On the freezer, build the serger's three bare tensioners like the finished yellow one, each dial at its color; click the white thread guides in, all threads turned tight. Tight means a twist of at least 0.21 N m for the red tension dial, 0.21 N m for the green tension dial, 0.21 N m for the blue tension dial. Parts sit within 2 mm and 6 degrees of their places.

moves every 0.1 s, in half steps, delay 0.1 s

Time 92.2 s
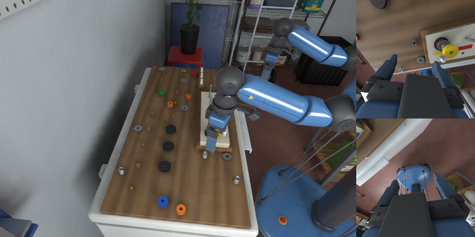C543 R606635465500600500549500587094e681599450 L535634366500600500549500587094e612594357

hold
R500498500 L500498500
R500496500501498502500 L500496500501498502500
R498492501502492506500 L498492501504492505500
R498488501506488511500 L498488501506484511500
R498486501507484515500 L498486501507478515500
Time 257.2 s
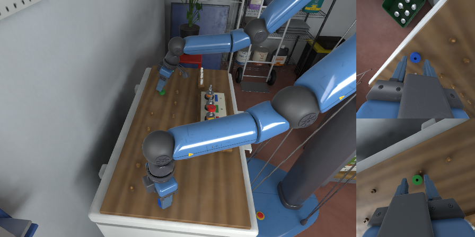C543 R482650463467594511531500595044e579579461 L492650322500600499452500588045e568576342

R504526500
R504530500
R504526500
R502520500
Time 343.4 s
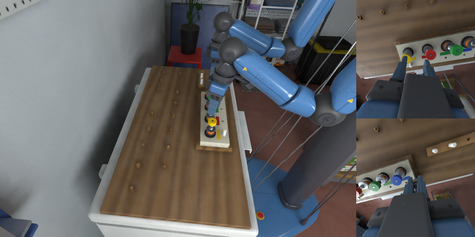C543 R543629459495600500521501598013e620597463 L535627393492600503541500591044e608596364

R512496391496500502500 L494524395495464487500
R512506391499500492500 L493528397495464489500
R514518393501500488500 L493528405497468494500
R514528393501500490500 L493528421498474498500
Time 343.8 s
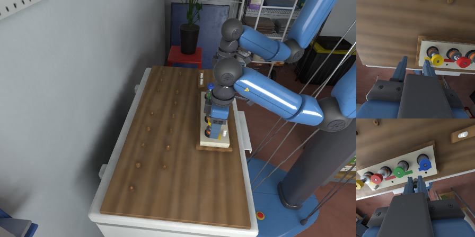C543 R547629432497600500521501598013e619597458 L533633368500600500513500599044e609597358

R514536393501500494500 L497524449500484500500
R511544399 L498516474500492500500
R509556421
R507564444
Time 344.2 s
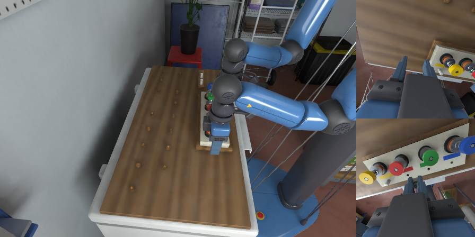C543 R549637413500600501521499598013e616596453 L533637360500600501505499600044e610597357

R503556470
R499538488
R498518498
R500506500
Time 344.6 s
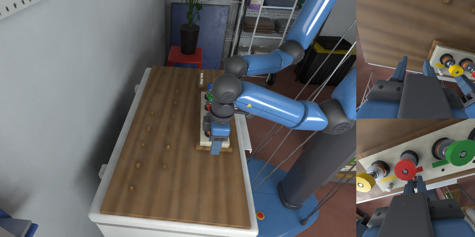C543 R550648407500600500521500598013e616595451 L532637360500600500505500600044e610597357

hold
hold
hold
R500502500
R500504500
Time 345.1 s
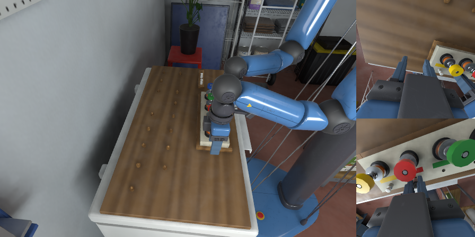C543 R550648407500600500521500598013e616595451 L533637360500600500505500600044e610597357

R500508500
R502510500
R502510500
R500510500
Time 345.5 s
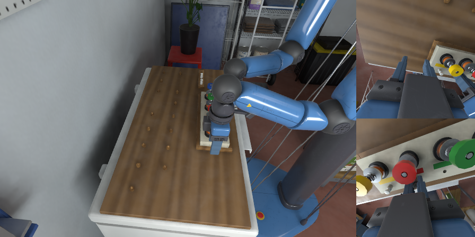C543 R550650407500600500521500598013e616595451 L532637360500600500505500600044e610597357

R500510500
R500512500
R500516500
R500520502
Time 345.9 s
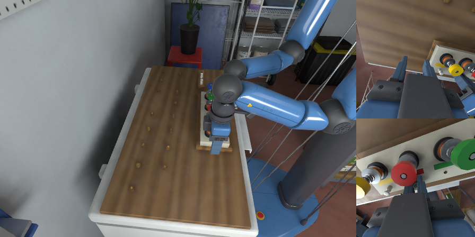C543 R550651407500600500521500598013e616595451 L533636361500600500505500600044e610597357

R500524500 L498502498
R496502500 L496502500
R498500500
hold
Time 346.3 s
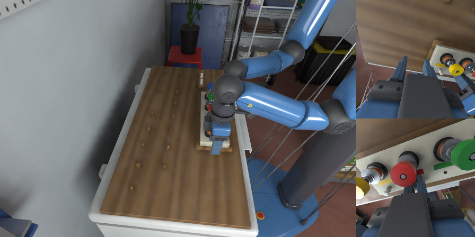C543 R550651407500600500521500598013e616595451 L533637360500600500505500600044e610597357

L500498500
hold
hold
R498500500500500500512
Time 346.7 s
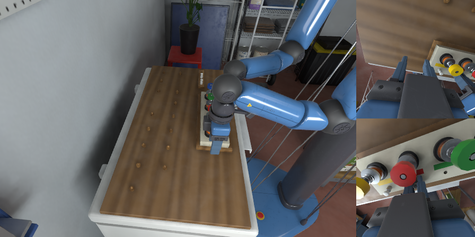C543 R550651407500600500521500598013e616595451 L533636361500600500505500600044e610597357

R500500500
hold
hold
hold
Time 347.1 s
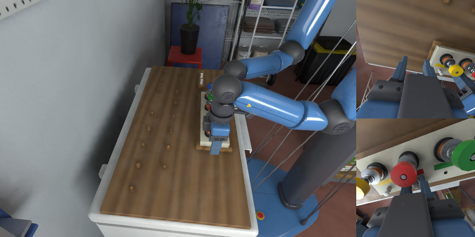C543 R550651407500600500521500598025e617595451 L532637360500600500505500600044e610597357

hold
hold
R500496500
R500474500
R500448500
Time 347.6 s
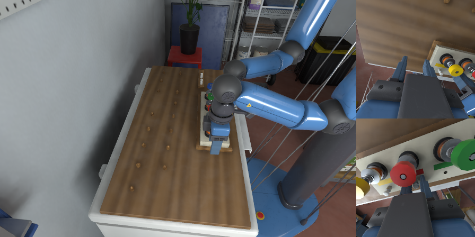C543 R550651407500600500521500598025e616595451 L532637360500600500505500600044e610597357

R499434506
R498434518
R494442544
R490452569500500500503
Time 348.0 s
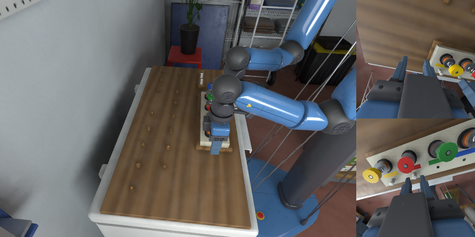C543 R549638409499600500521500598025e616595451 L532637360500600500505500600044e610597357

R486462591498500504500
R482472603497500506500
R482482607499500506500
R482490607
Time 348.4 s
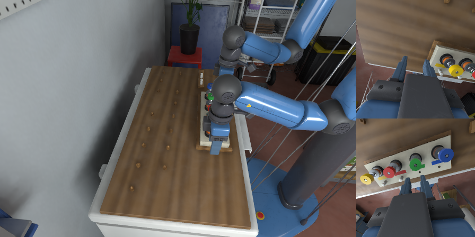C543 R546629427497600498521502598028e618596456 L532637360500600500505500600044e610597357

R482502607
R482512607504500498500
R484522607505500494500
R484526609503500492500
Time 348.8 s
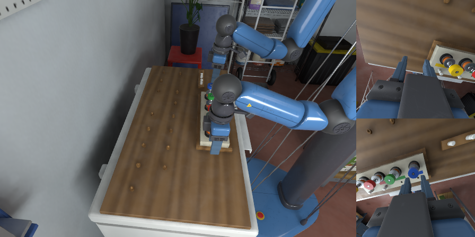C543 R543629451496600499521502598028e619597461 L532637360500600500505500600044e610597357

R484530609
R482532609502500498500
R482532607
R482534605
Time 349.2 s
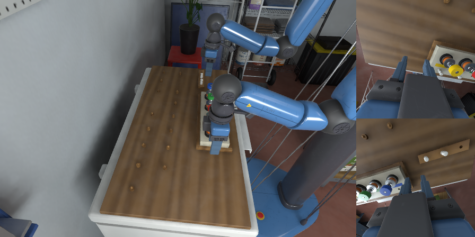C543 R539636477500600499521501598028e615596467 L532637361500600500505500600044e610597357

R485540595
R487544579
R491538553
R493528528
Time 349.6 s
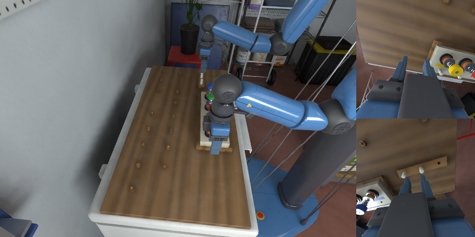C543 R536644495501600499521501598028e611595471 L532637361500600500505500600044e610597357

R497516508
hold
R500500500
hold
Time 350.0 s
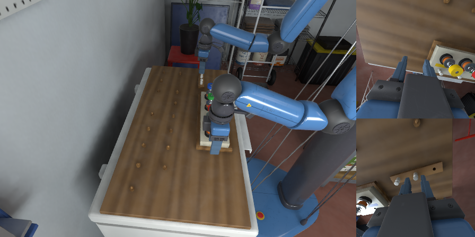C543 R535647498500600500521500598028e610594472 L532637360500600500505500600044e610597357

hold
hold
R500508500
R500516498
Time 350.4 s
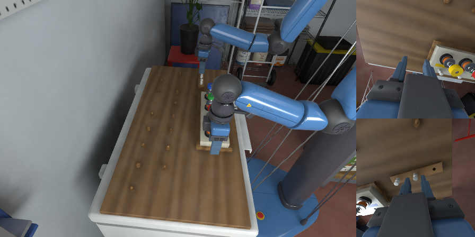C543 R535648499500600500521500598028e610594472 L532637361500600500505500600044e610597357

R502524498
R500528500
R500528500
R500522500
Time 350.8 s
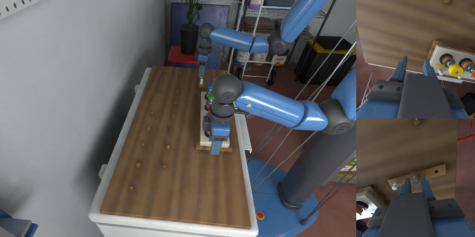C543 R535654498500600500521500598028e611594472 L532637360500600500505500600044e610597357

R500514500
R500508500
hold
hold
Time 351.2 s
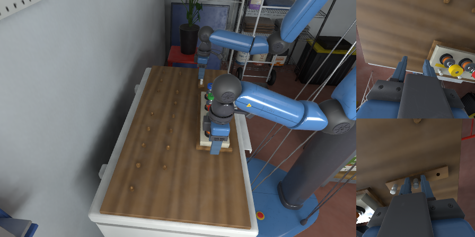C543 R535656498500600500521500598028e611594472 L532637360500600500505500600044e610597357

R500498500500500500472
hold
hold
hold
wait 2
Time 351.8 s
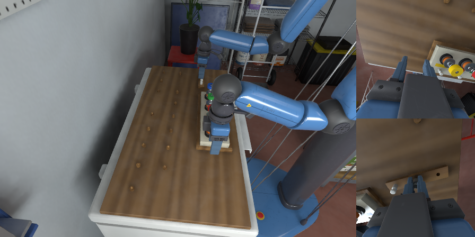C543 R535656498500600500521500598013e611594472 L532637360500600500505500600044e610597357

hold
hold
R502484500
R502470500
R502468496
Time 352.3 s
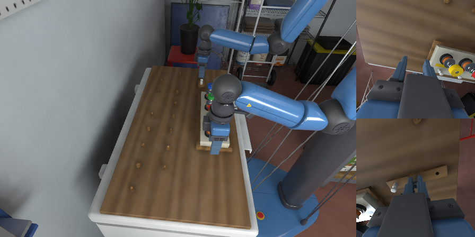C543 R535654498500600500521500598013e611594472 L532637361500600500505500600044e610597357

R505472486
R513476463
R522482438
R528488416
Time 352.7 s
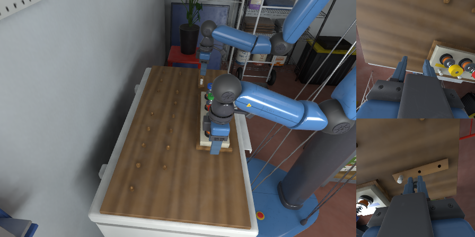C543 R538648491500600500521500598013e615596469 L532637361500600500505500600044e610597357

R533492403
R536494397
R536498399
R536502399
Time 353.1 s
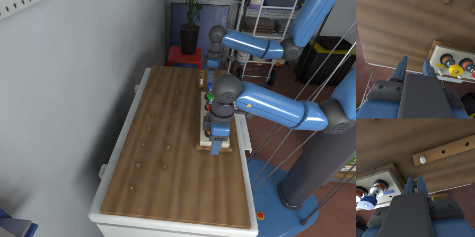C543 R545646471500600501521499598013e622597465 L532637360500600500505500600044e610597357

R533502401
R531502408
R525504422
R517504449
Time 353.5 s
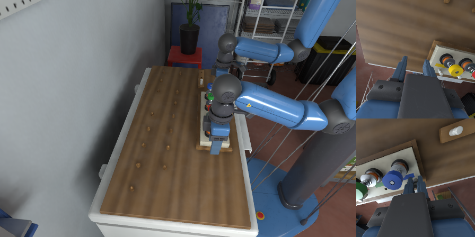C543 R552647449500600501521499598013e630598463 L532637360500600500505500600044e610597357

R508502475
hold
hold
hold
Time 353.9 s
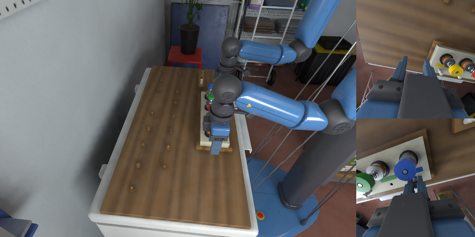C543 R553647446500600500521500598013e631598462 L532637360500600500505500600044e610597357

R500500500
R500502498
R500506498
R500510500
R500510500
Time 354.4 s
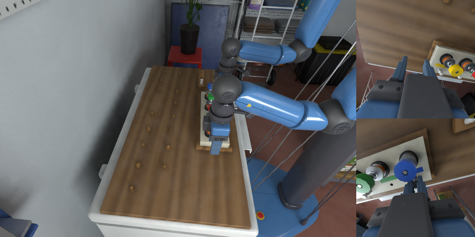C543 R553648446500600500521500598013e631598462 L532637360500600500505500600044e610597357

R500510500
R500510500
R500510500
R500510500
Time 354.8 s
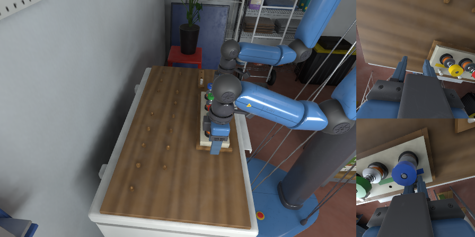C543 R553650446500600500521500598013e631598462 L532637361500600500505500600044e610597357

R500516500
R500520500
R500524500
R498502500
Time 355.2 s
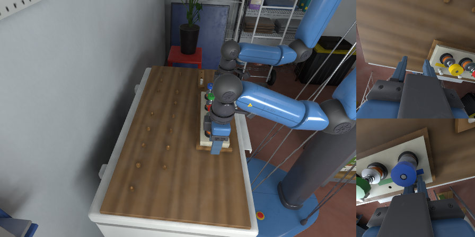C543 R553651446500600500521500598013e630598462 L533636360500600500505500600044e610597357

hold
hold
hold
hold
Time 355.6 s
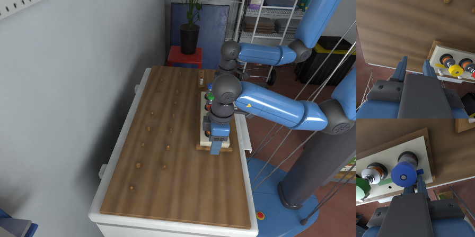C543 R553651446500600500521500598013e631598462 L532637360500600500505500600044e610597357

hold
R498500500500500500512
R500500500
hold
